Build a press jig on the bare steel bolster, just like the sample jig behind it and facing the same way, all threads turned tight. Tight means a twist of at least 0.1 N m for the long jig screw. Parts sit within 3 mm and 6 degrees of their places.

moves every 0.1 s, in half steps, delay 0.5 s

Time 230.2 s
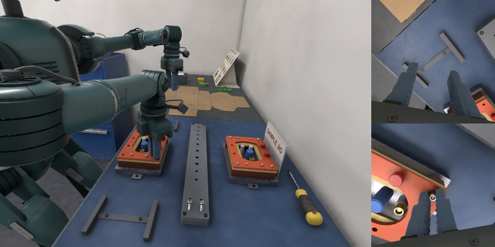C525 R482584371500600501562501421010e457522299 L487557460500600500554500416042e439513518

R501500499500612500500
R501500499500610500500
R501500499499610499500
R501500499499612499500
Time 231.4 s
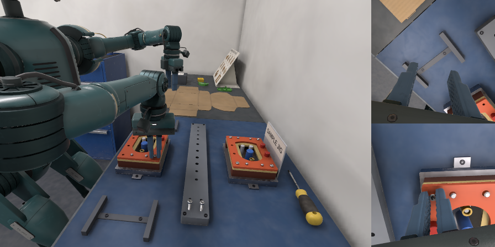C525 R482584371500600501400500498010e457524299 L487557460500600500554500416042e439513518

R501500499500610500500
R501500499500610500500
R500500500500612500500
R500500500500610500500
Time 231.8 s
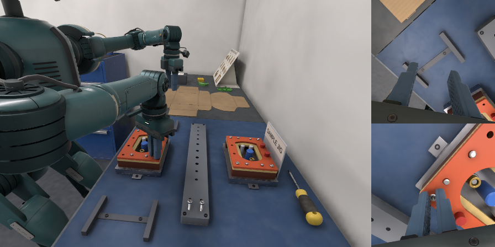C525 R482584371500600501431499573010e457525300 L487557460500600500554500416042e439513518

R500500500500604500500
R500500500500566500500
hold
R500498500499504501500
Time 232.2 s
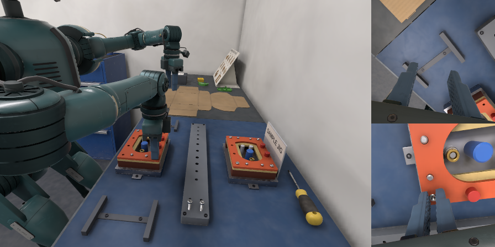C525 R482584371500600501508499600010e457525299 L486557460500600500554500416042e439513518

hold
hold
hold
hold
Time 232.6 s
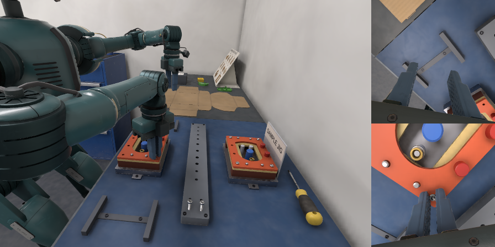C525 R482584371500600501570499572010e457527299 L487557460500600500554500416042e439513518

hold
hold
hold
R500498500500500500510
R500498500500500500505
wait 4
R499500499500474500500
R499500499500430500500
R500500500500400500500e501492501
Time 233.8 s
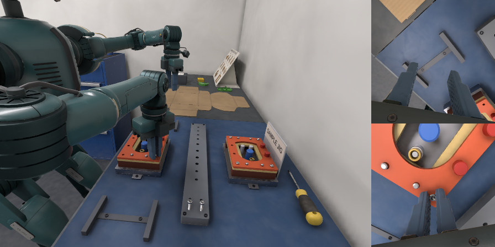C525 R482584371499600501571500571010e457527300 L487557460500600500554500416042e439513518

R500500500500390500500
R500500500500388500500
R500500500500390500500
R500500500500390500500
